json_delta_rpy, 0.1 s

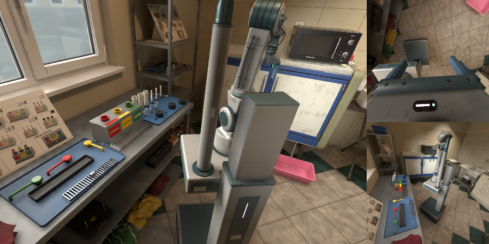R 341 -231 1168, 0 0 -100, 0 -100 0, 110. Base. Camera -631 311 1483, 85 -11 -52, -10 -99 5

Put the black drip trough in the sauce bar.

{"base": {"forward": 13.3, "left": 0.4, "turn_left": 3.7}}
